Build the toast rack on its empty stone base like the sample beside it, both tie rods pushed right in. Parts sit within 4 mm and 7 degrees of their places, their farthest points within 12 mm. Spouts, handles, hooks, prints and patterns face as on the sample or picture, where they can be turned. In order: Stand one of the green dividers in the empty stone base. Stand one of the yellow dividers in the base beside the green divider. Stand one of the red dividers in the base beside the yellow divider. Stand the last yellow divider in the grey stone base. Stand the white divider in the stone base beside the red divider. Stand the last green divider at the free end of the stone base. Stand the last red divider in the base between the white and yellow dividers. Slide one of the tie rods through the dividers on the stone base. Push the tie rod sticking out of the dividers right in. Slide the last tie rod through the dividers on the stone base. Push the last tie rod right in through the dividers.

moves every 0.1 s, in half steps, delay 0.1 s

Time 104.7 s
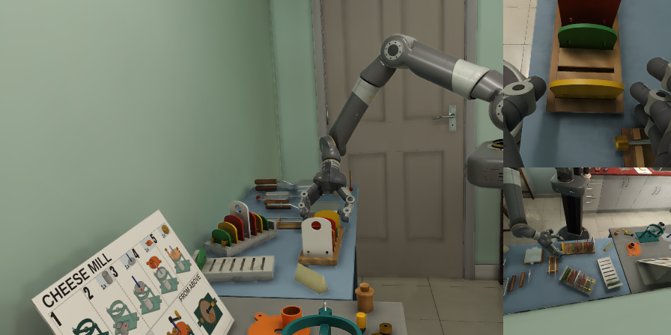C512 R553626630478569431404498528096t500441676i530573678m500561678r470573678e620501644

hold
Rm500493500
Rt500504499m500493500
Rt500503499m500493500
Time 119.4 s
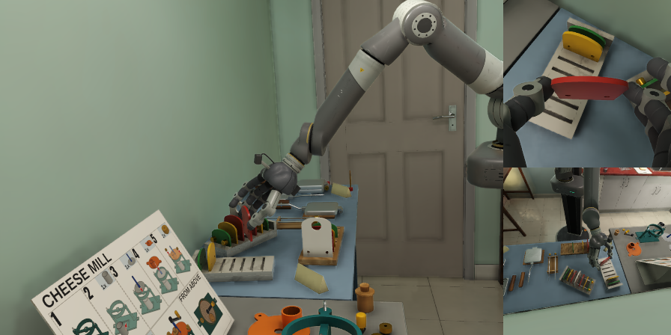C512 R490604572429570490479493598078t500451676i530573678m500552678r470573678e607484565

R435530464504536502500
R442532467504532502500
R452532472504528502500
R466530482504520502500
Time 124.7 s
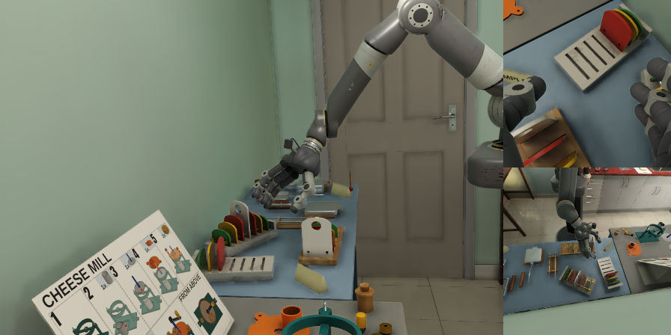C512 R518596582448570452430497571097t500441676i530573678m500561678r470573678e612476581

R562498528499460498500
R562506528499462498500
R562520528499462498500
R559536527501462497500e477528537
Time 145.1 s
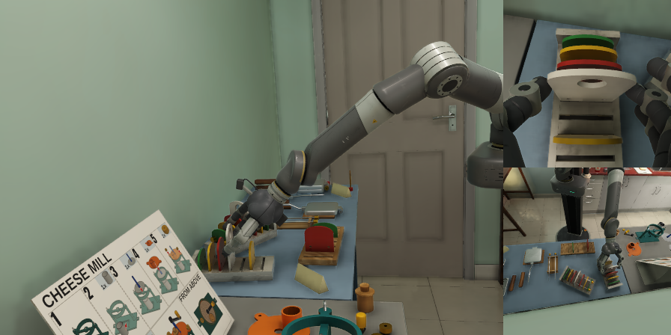C512 R479617562429570511513498599090t500444675i530573678m500557678r470573678e605513528

Rt500496500m500503500
Rt500499500m500501500
hold
Rt500501500
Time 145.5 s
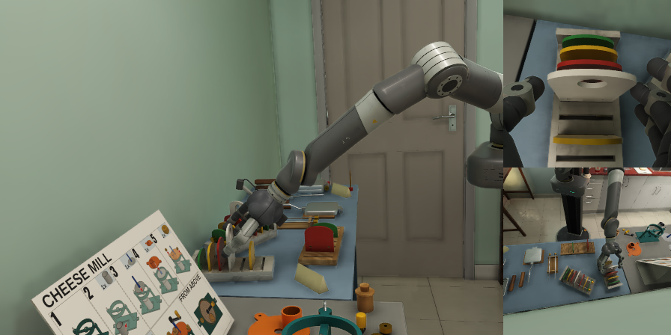C512 R479617562429569511513498599098t500439675i530573678m500561678r470573678e605513528

hold
Rt500501500
hold
hold
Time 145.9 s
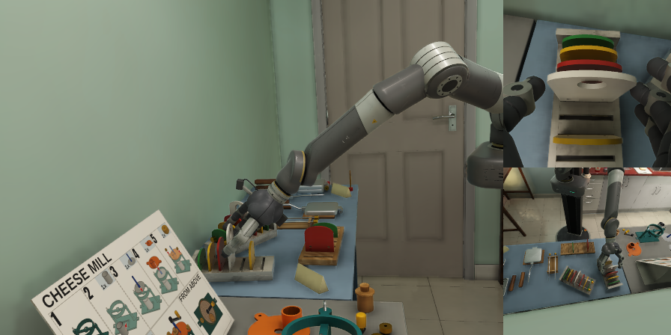C512 R479617562429569511513498599097t500440675i530573678m500561678r470573678e605513528

hold
hold
R502498503
hold
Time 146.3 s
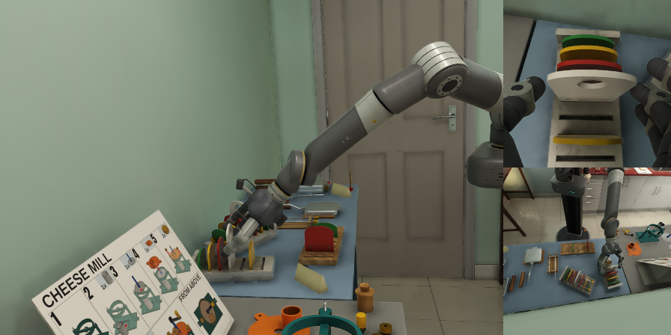C512 R479617563429569511513498599097t500440675i530573678m500561678r470573678e605513528

hold
hold
hold
hold
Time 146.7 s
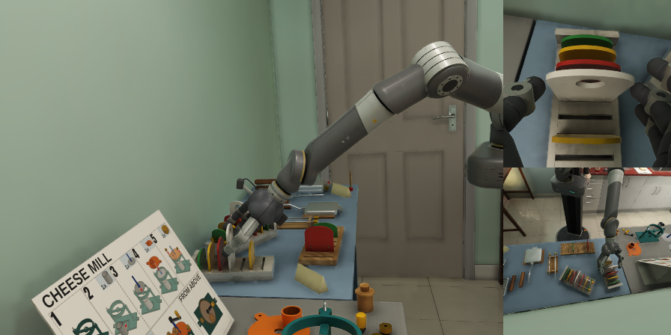C512 R479617563429569511513498599097t500440675i530573678m500561678r470573678e606513528

hold
hold
hold
hold
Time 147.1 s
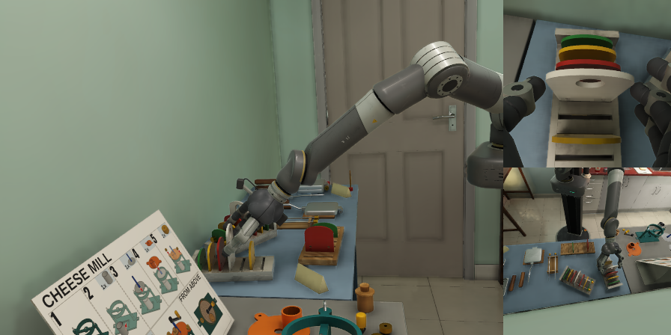C512 R479617563429569511513498599097t500440675i530573678m500561678r470573678e606513528

hold
hold
hold
hold
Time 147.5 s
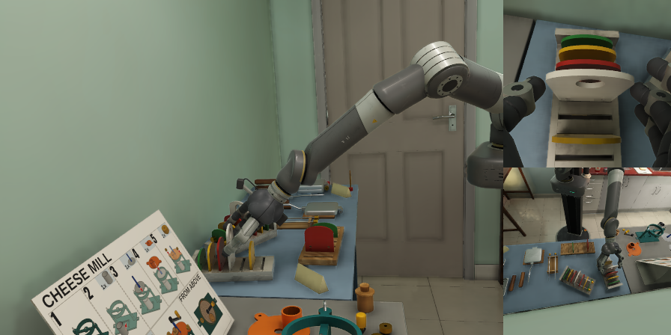C512 R479617563429569511513498599097t500440675i530573678m500561678r470573678e606513528

R501482502
R504458502500498500500
R517432510500492500500
R532420522500484500500
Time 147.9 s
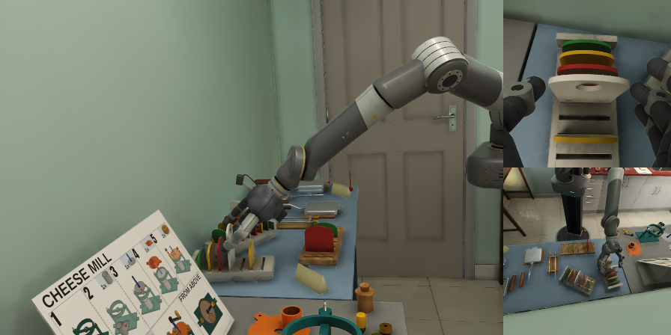C512 R480611563429569510512498599097t500440675i530573678m500561678r470573678e608506530

R546430532499474498500e527430523
R557448541501466497500
R561468548502462499500
R563484547500462500500
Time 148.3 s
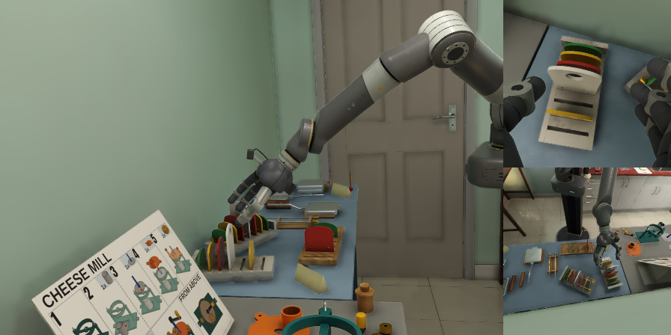C512 R490597570428570495491497600097t500440675i530573678m500561678r470573678e613493536

R563494547499462498500
R564502548499462498500
R566510547499462498500
R565514546499460498500
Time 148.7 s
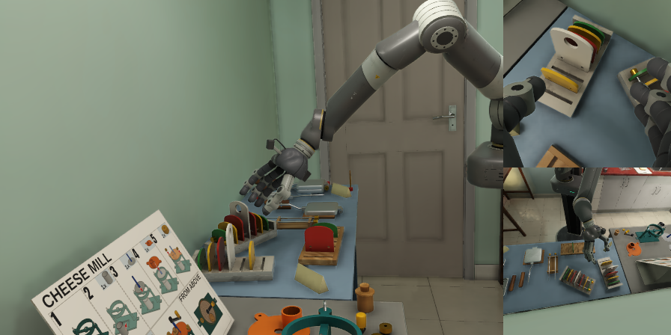C512 R504596580432570476463497593097t500440675i530573678m500561678r470573678e610487548

R563518547498460497500
R564522548498460497500e473504574
R564526548499460498500e472512572
R565528546499462498500
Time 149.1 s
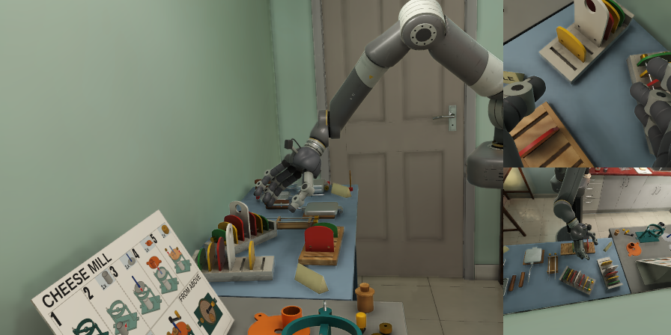C512 R518600590443570457438497578097t500440675i530573678m500561678r470573678e605487564

R563530547499462498500
R563534547501460497500
R563538547501460497500
R563540547499460498500
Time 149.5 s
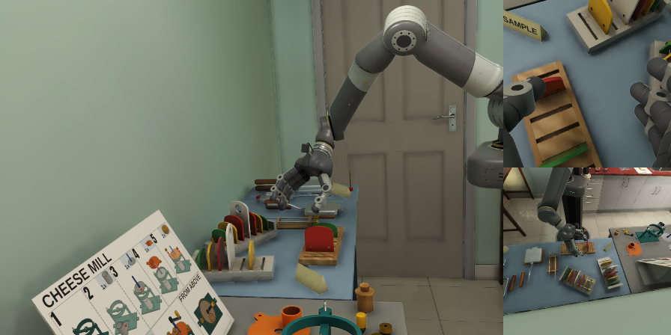C512 R532606600457571443418497558097t500440675i530573678m500561678r470573678e600490581

R559540545499464498500e481534568
R554540541501468497500e482536556
R545536530501472497500e485534546
R532532522499480498500
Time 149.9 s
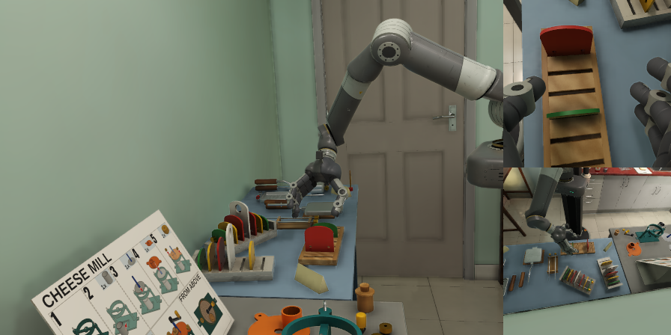C512 R545615609474571434406498535097t500440675i530573678m500561678r470573678e596497594

R518528512499490498500
R506520506500496500500
R500512500
R500504500
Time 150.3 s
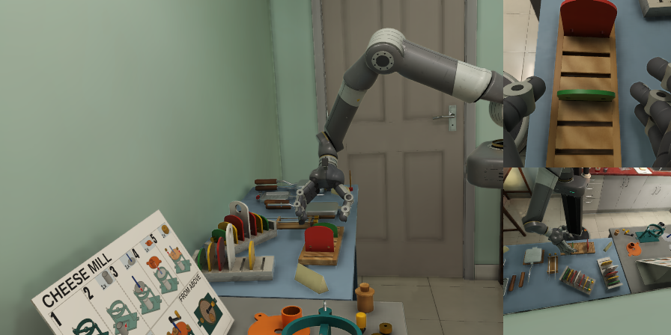C512 R548620611479570432404498527097t500440675i530573678m500561678r470573678e595501597

hold
hold
R500510500
R500524500
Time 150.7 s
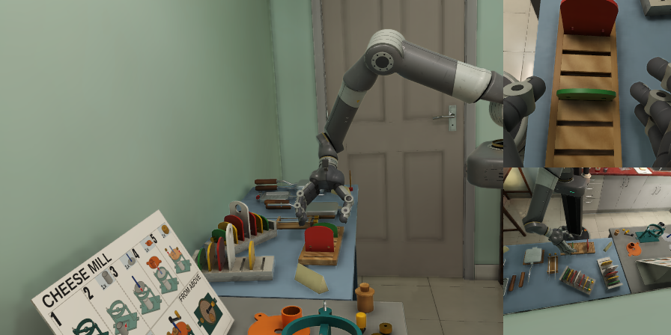C512 R548620611479571432404498528097t500440675i530573678m500561678r470573678e595501597

R498534501
R498534501
R500526500
R502518499
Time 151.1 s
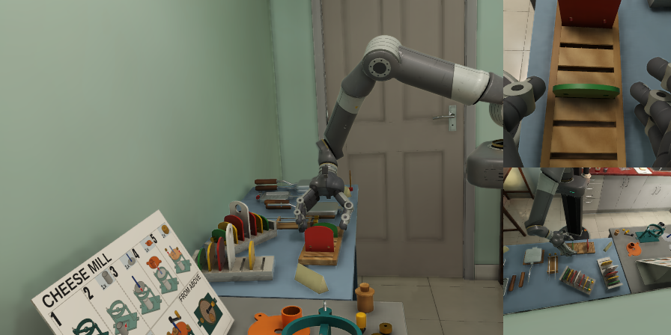C512 R548627611479570432404498528097t500440675i530573678m500561678r470573678e593506599

R500508500
hold
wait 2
Rt500509500m500493500
hold
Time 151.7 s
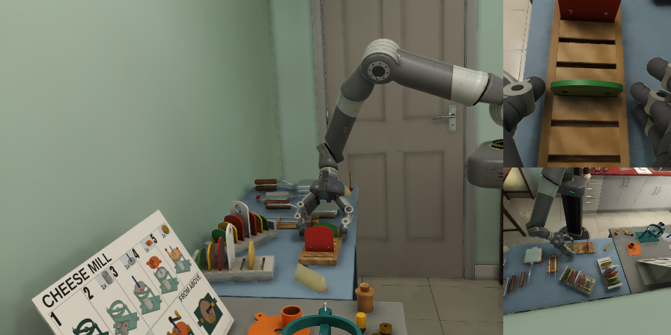C512 R548629611479571432404498528097t500441675i530573678m500561678r470573678e593507599

Rm500493500
Rt500504500m500493500
Rt500503500m500493500
Rt500505499m500494500
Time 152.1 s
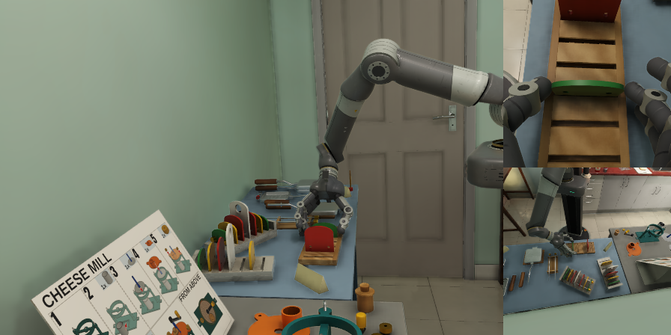C512 R548629611479571432404498528081t500448675i530573678m500553678r470573678e592507599

Rm500493499
Rt500506499
hold
Rt500506500m500494500
hold
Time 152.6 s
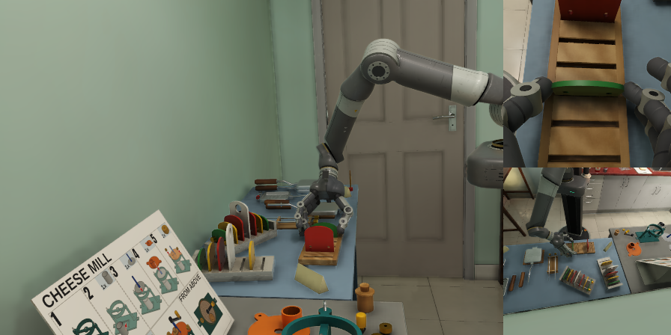C512 R548629611479571432404498528078t500449675i530573678m500551678r470573678e592507599

Rt500506501
R500496500
R500484500e502492489
R499466498
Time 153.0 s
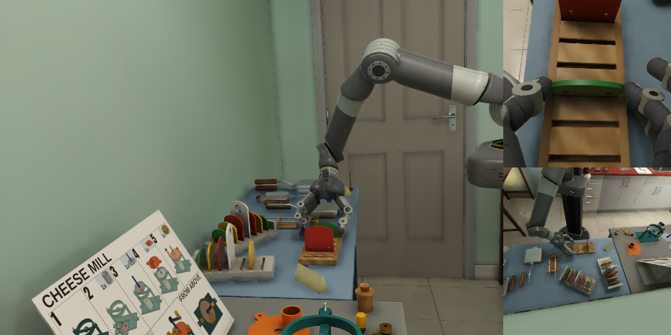C512 R548628611479571432404498528078t500450676i530573678m500551678r470573678e593506598

R495440496502502499500
R492420491502508499500
R480416477500518500500
R469424465501528502500e529440439
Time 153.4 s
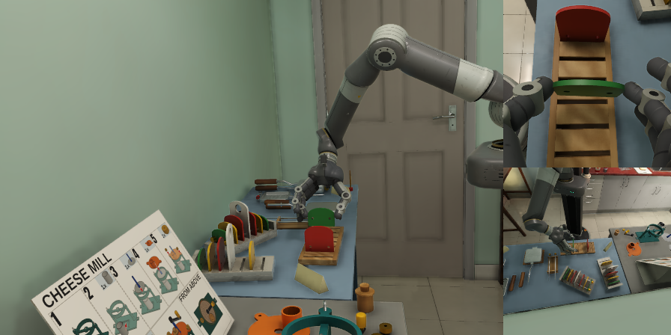C512 R545612608474571435406498535078t500450676i530573678m500551678r470573678e598494592

R463442455501534502500e526452427
R460462452501536502500e523464427
R460480455501536502500
R458488456501536502500
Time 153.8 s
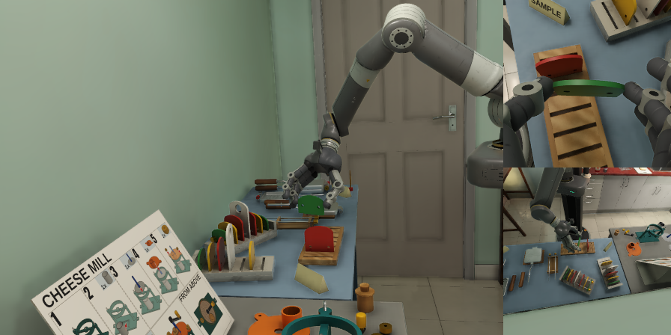C512 R536603599457571445419497558078t500450676i530573678m500551678r470573678e604485576

R459496453501538502500
R458502451502538503500
R459506453504536502500e518502420
R459508453503536501500e519508417
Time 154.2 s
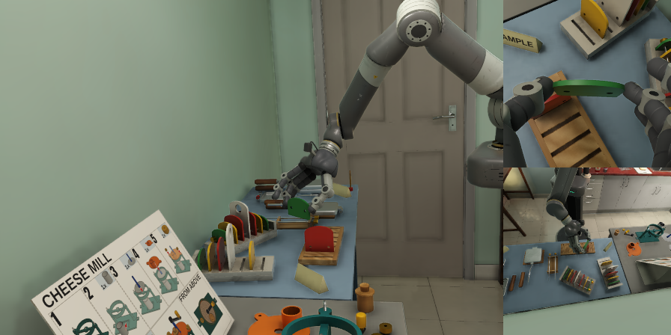C512 R527603589443571460438495578078t500450676i530573678m500552678r470573678e608484560

R459512453504538502500
R459516453504538502500
R456520453502538503500
R456522453502536503500
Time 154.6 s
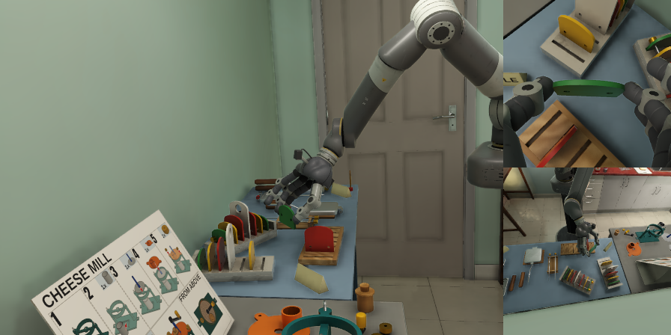C512 R519605580434572476460494591078t500450676i530573678m500552678r470573678e612486547

R456524453504536502500
R456526453504538502500
R455528451504538502500
R456532453504536502500
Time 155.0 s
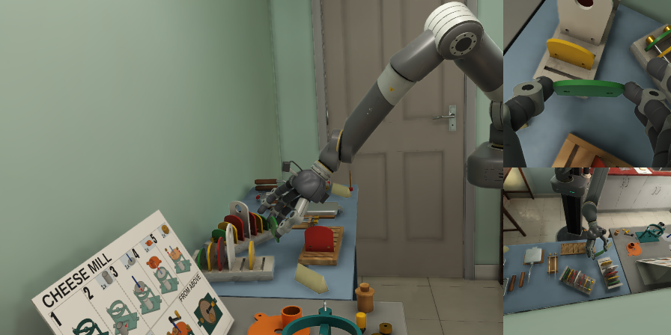C512 R508611569429571499490492599078t500450676i530573678m500552678r470573678e616495529

R462532458504532502500
R468530464504526502500
R478528474503518501500
R487528485501512502500
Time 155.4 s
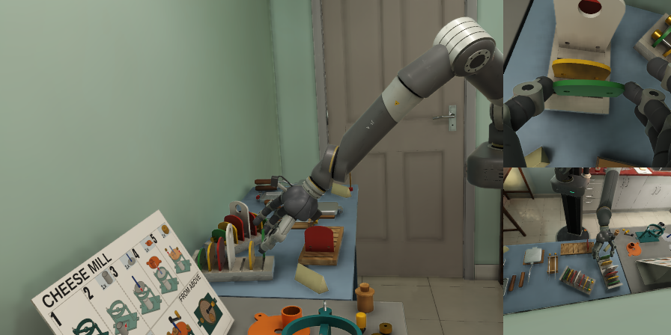C512 R501617562430570513509490599078t500450676i530573678m500552678r470573678e617502522

R494524494
R499520498
hold
hold
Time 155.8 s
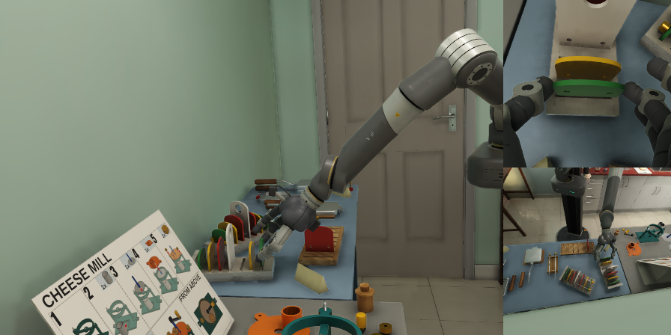C512 R500622560430570516513490599078t500450676i530573678m500552678r470573678e616509519

R500500500
hold
hold
R500502500
R502506499
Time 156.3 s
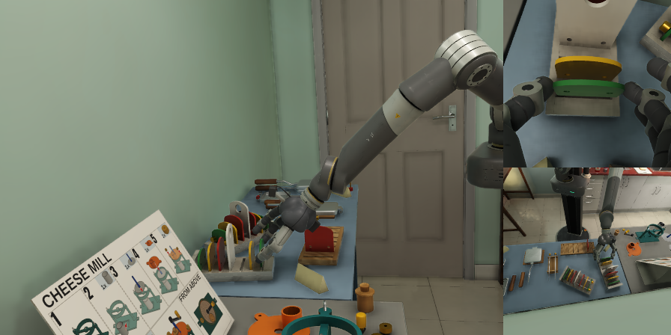C512 R500622560430570516512490599078t500450676i530573678m500552678r470573678e616509518

R502510499
R502510499
R501508497
R499504496
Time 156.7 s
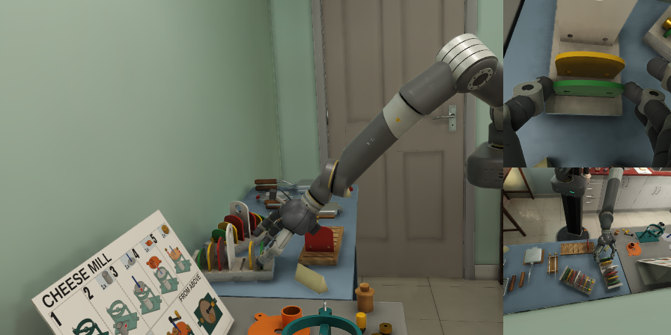C512 R500624560430570516512490599078t500450676i530573678m500552678r470573678e616511517

R499506498494500499500
R501508504488498501500
R500510507488498501500
R501510504491500501500
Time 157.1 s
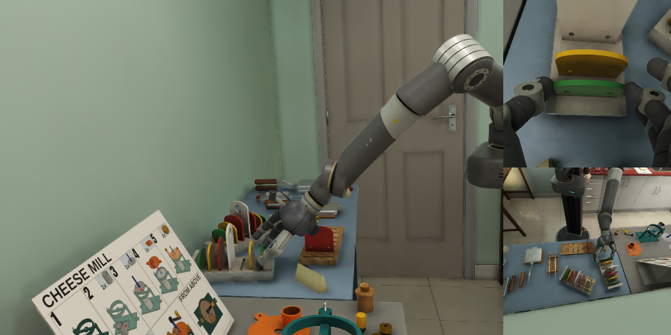C512 R500626560430570512512495599078t500451676i530573678m500552678r470573678e615511519

R501504502496500501500
hold
hold
hold
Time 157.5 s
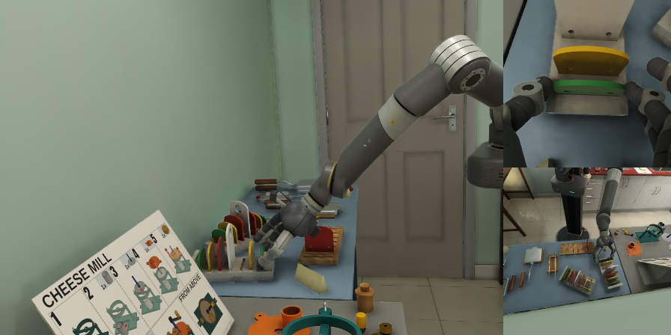C512 R500627560430570510512498599078t500451676i530573678m500552678r470573678e613511520

Rt500490500m500507500
hold
Rt500490500m500507500
Rt500491499m500506500
Rt500495500m500503500
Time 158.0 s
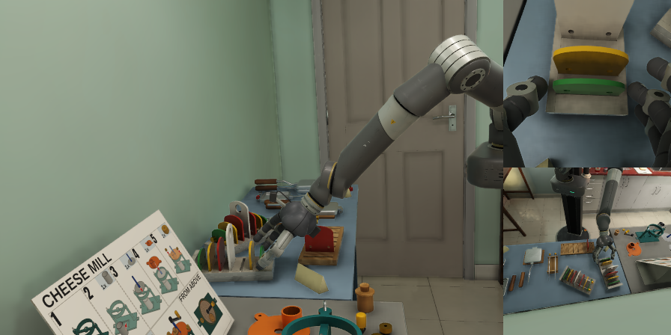C512 R500627560430570510512498599095t500440676i530573678m500559678r470573678e613511520

Rt500498500
Rt500501500
hold
Rt500502500
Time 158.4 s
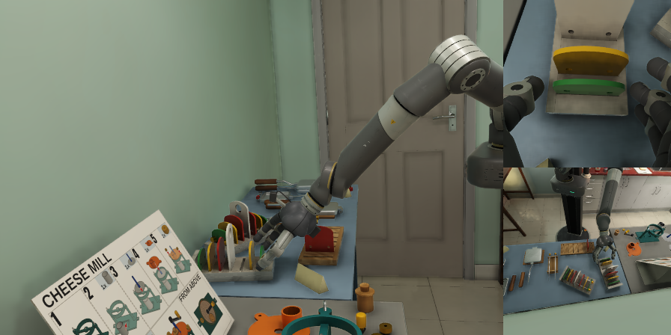C512 R500627560430570510512498599098t500439676i530573678m500561678r470573678e613511520

hold
Rt500502500
hold
hold
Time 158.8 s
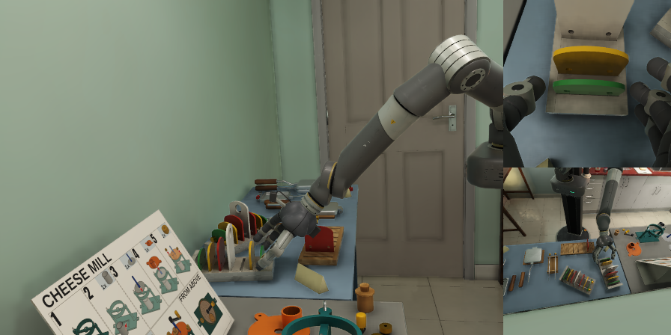C512 R500627560430570510512498599097t500440676i530573678m500561678r470573678e613511520

hold
hold
hold
hold
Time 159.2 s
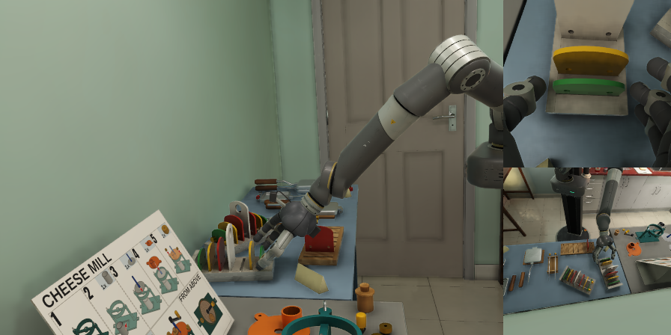C512 R500627560430570510512498599096t500441676i530573678m500561678r470573678e613511520

R505490504500496500500
R512478507500488500500
R522474514500478500500
R533476521500468500500
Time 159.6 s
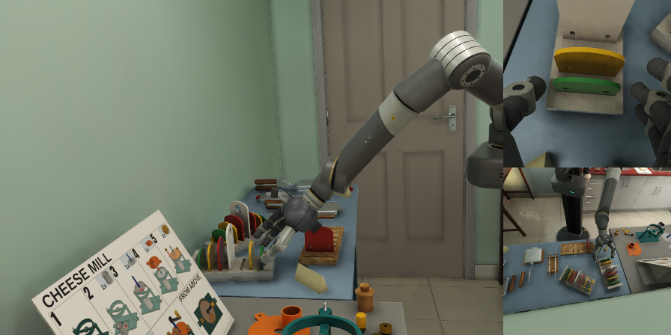C512 R503623562429570504503498600096t500441676i530573678m500561678r470573678e614507522

R538478525498464501500
R539480522497462499500
R538480525499462498500
R538482525500462500500
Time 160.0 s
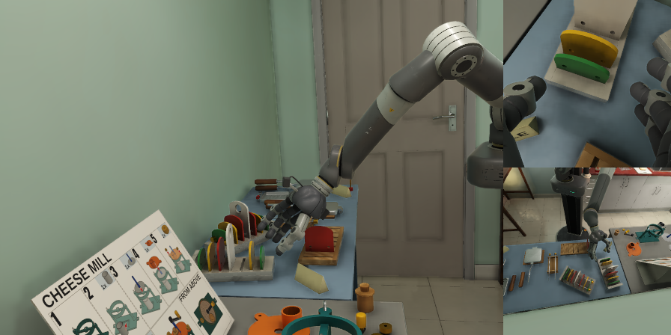C512 R510619566430570486478498598096t500441676i530573678m500561678r470573678e612503526

R540484524498460501500
R537484523497460499500
R538486525499460498500
R537486523499460498500
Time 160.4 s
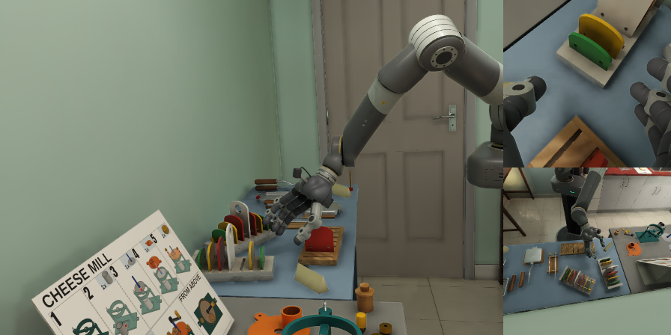C512 R520615571438570464448497585096t500441676i530573678m500561678r470573678e607497540

R537486523499462498500
R536486524497462499500
R537488523497460499500
R537490523499460498500
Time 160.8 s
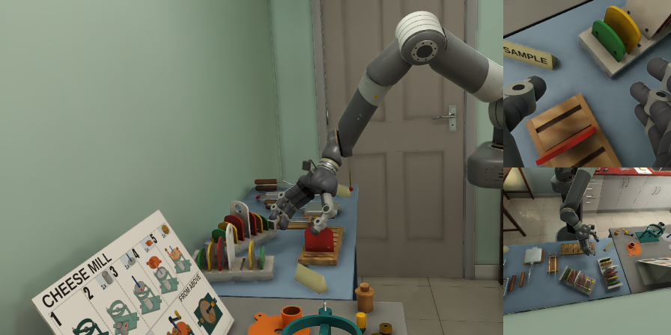C512 R528612576451570448426498567096t500441676i530573678m500561678r470573678e602494554

R536490521500460500500
R536490521500460500500
R533494521499462498500
R529496521499466498500
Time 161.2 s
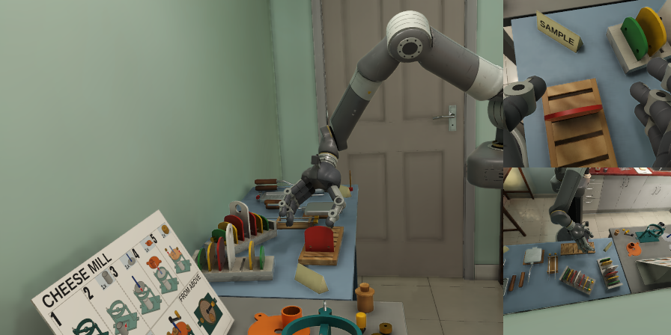C512 R536610580467570436410498544096t500441676i530573678m500561678r470573678e600493567

R524502515499474498500
R518506509499480498500
R511514505e488516511
R502516503500496500500e489516502
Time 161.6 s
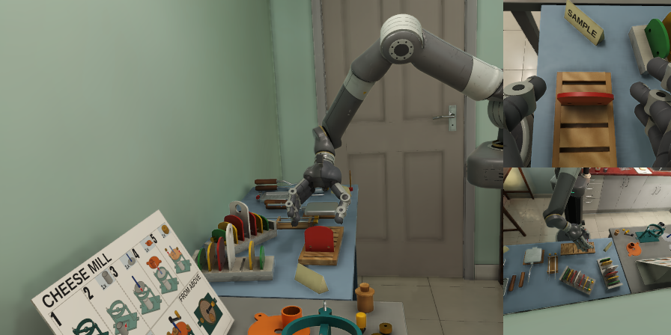C512 R540611583478570432404499530096t500441676i530573678m500561678r470573678e598495572

R500512500e494510499
hold
hold
hold
R500514500
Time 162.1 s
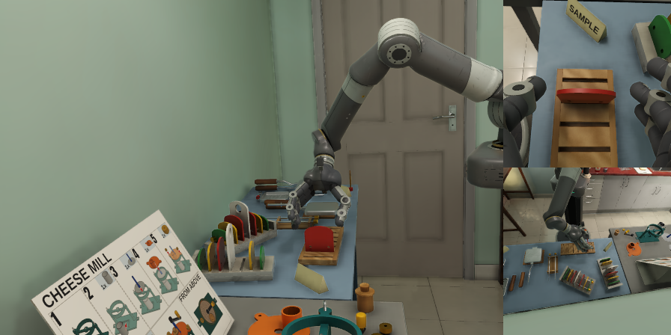C512 R540613583478570432404498529096t500441676i530573678m500561678r470573678e597496572

R500530500
R498542501
R497544499
R500536500
